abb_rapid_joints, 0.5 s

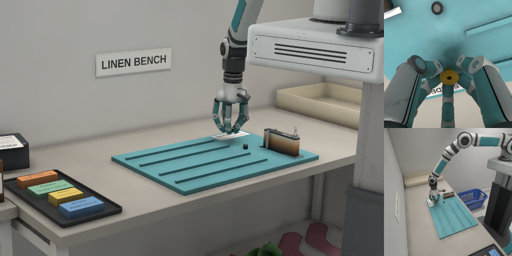R joints 35 76 68 0 36 -40, 574 -356 59, 0 0 -100, 100 9 0, 23, tips 0 -18 147, 18 -6 147, 12 17 146, -12 16 147, -17 -5 147. Torso joints 860. Camera -512 1264 596, 59 -77 -27, -79 -61 3
MoveAbsJ [34.8,75.9,67.9,-0.1,35.7,-39.9], vmax, fine, tool0;
g_MoveTo 23.1;
Set_thumb [0.0,-17.7,146.9];
Set_index [18.1,-6.0,147.0];
Set_middle [12.1,16.9,146.5];
Set_ring [-11.9,16.3,147.1];
Set_little [-16.7,-4.8,146.5];
Set_torso [860.0];

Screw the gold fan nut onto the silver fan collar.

MoveAbsJ [42.0,60.2,94.5,-0.4,24.9,-65.2], vmax, fine, tool0;
g_MoveTo 8.3;
Set_thumb [0.0,-10.0,143.3];
Set_index [8.2,-2.2,142.3];
Set_middle [6.0,8.7,141.9];
Set_ring [-5.2,7.3,142.1];
Set_little [-8.1,-3.0,142.3];
